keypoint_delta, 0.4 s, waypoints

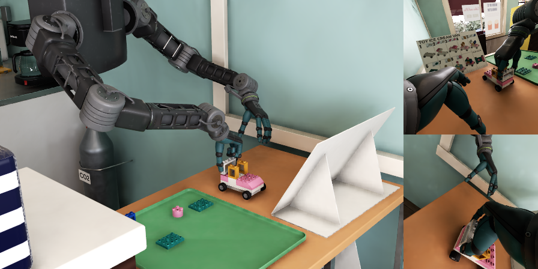R 64 698 1620, 0 100 -1, 65 0 76, 37, tips 17 12 125, 17 84 126, 7 45 63, -10 43 56. L 150 668 1787, -24 90 -37, -60 16 78, 96, tips 15 12 123, 21 -106 124, 4 -106 125, -13 -107 122. Base. Camera 776, -1 34 94, 100 3 0

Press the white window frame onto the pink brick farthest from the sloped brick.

R500501500509500512490500489t503535492i502464492m500500500r500500500 L520498406537503578440519533 B500500500
